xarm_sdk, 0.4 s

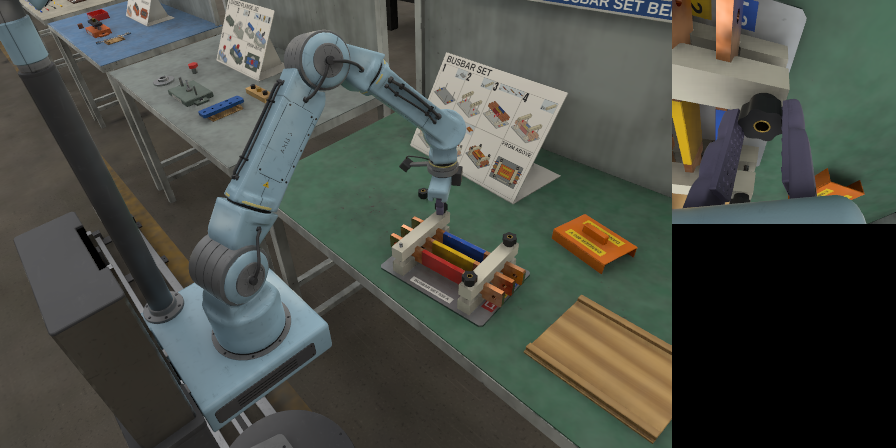R 586 -48 107, 0 0 -100, 84 55 0, 29. Camera -119 -666 824, 42 65 -63, 78 -62 -12
arm.set_servo_cartesian([585.6, -48.2, 107.4, 179.8, 0.1, 123.2])
arm.set_gripper_position(337)

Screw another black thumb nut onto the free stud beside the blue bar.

arm.set_servo_cartesian([586.2, -60.7, 108.3, 180.0, 0.1, 72.0])
arm.set_gripper_position(10)
